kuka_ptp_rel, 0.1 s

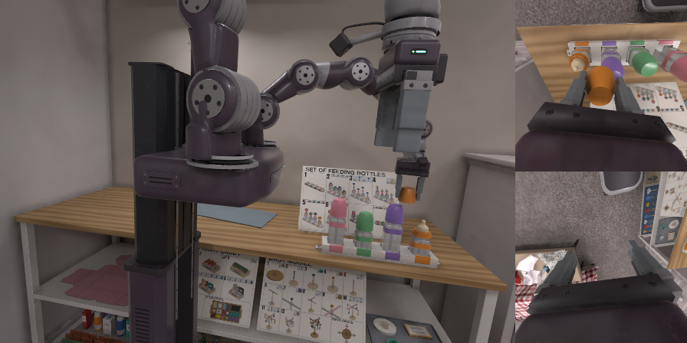R joints 12 -11 22 115 0 54 -12, 333 -247 439, 0 0 -100, 0 100 0, 94. L joints 14 48 23 61 -5 47 67, 558 322 239, 2 7 -100, -98 22 0, 51. Torso joints 865. Base. Camera 214 -672 455, -17 97 -17, 98 18 5

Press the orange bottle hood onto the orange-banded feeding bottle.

R: PTP_REL {A1 0.03, A2 -0.10, A3 0.00, A4 0.09, A5 0.01, A6 -0.01, A7 -0.04}
L: PTP_REL {A1 0.01, A2 -0.14, A3 0.07, A4 0.13, A5 0.00, A6 -0.08, A7 0.00}
L: GRIP(40.9)
SET_base({forward 14.3, left -0.5, turn_left -0.04})
